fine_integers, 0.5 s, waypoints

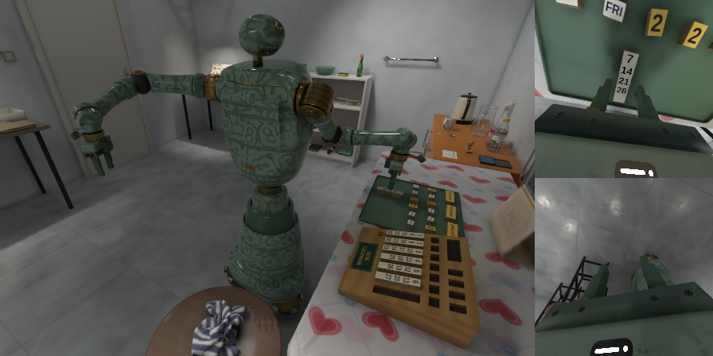R 531 -413 924, 0 0 -100, -81 -58 0, 55. L -203 502 805, 0 -1 -100, 99 10 0, 41. Base. Camera 899 615 1369, -72 -50 -48, -57 82 -1
53113,-41257,92414,-27926,14300,27,5550,-20259,50223,80493,21042,23276,-107,4098,0,0,0

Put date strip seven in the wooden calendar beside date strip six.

53126,-41252,92410,-27926,14299,26,5550,-20204,50383,77686,21151,23204,-126,4098,-5,2,0
